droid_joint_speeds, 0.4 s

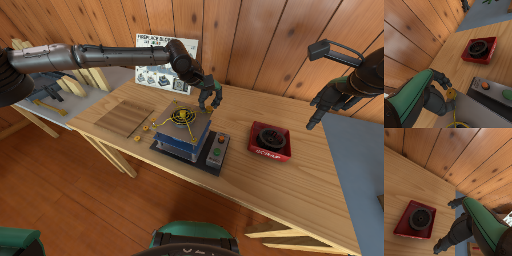R joints 110 82 -88 132 -116 95 -99, 438 -322 228, 0 0 -100, 82 -57 0, 96, tips 15 -12 123, 23 106 124, 6 106 126, -10 40 66, -22 39 60. L joints 110 31 -103 98 89 -46 17, 526 -29 167, 1 0 -100, -60 80 -1, 33, tips 15 -23 124, 23 -71 126, 6 -71 125, -10 -40 65, -22 -40 59. Torso joints 233. Base. Head 4 41. Camera 143 6 481, 65 5 -75, 7 -100 -1

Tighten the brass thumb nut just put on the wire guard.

[0.01, 0.00, 0.01, 0.00, 0.01, 0.01, -0.01, 0.00, 0.000, 0.000, 0.000, 0.000, 0.000, 0.000, 0.000, 0.000, 0.000, 0.000, 0.000, 0.000, 0.000, 0.000, 0.000, 0.12, -0.34, -0.04, 0.16, -0.90, -0.95, 2.48, 0.66, 0.000, 0.000, 0.000, 0.000, 0.000, 0.000, 0.000, 0.000, 0.000, 0.000, 0.000, 0.000, 0.001, 0.003, 0.002, -0.004, 0.000, 0.000, 0.000, 0.00, 0.00]
